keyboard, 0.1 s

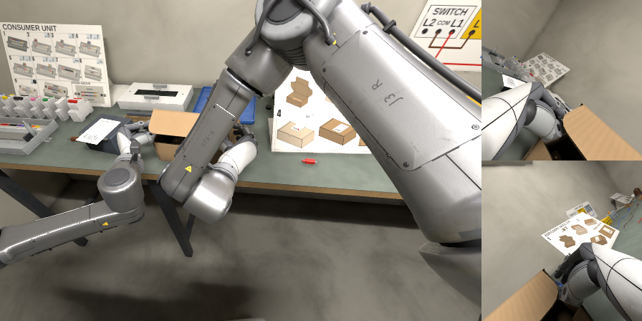R -25 377 462, -29 25 92, 92 -19 34, 14, tips 16 35 134, 26 66 136, 7 63 135, -11 65 130. L -250 390 505, 45 23 86, 85 18 -49, 1, tips 17 -40 135, 25 -58 137, 6 -56 133, -11 -56 131. Base. Camera 507, 0 73 69, 100 0 0

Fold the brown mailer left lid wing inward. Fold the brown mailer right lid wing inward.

R> d10 r12 s1 k2 q2 l3 z19 thumb -1 -4 0 index 0 2 1 middle 0 2 0 ring 0 4 0 L> x1
